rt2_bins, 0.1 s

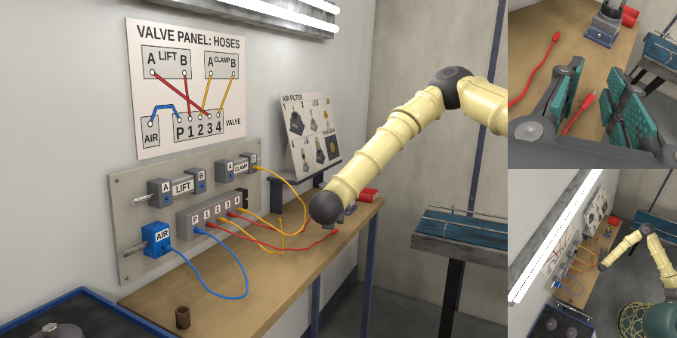R 709 -466 72, 20 -89 -42, -98 -22 0, 32. Camera 382 559 485, 50 -83 -24, -86 -51 0

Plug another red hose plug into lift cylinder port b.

0 128 128 128 128 128 128 183
